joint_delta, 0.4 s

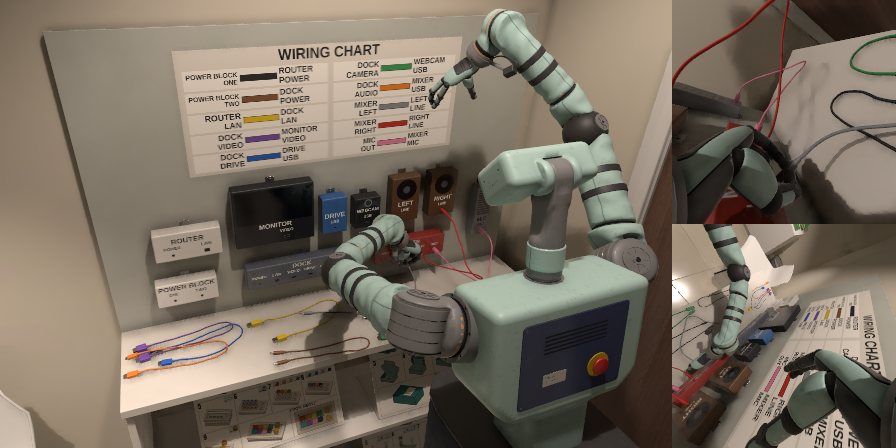R joints 141 44 -69 50 145 -116 -1, 535 -82 606, 44 -29 -85, 27 94 -19, 81, tips 13 -10 103, 18 89 104, 3 90 105. L joints 82 28 -67 67 102 -55 -33, 616 -40 81, 33 0 -95, 0 100 0, 0, tips 16 -30 90, 16 -46 91, 6 -38 52. Torso joints 204. Base. Camera -504 613 921, 82 -31 -48, -35 -94 1

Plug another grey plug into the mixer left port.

Rt500500500i500500500 L499500501499500502497500t500494498i502509494m500500501 B500500500
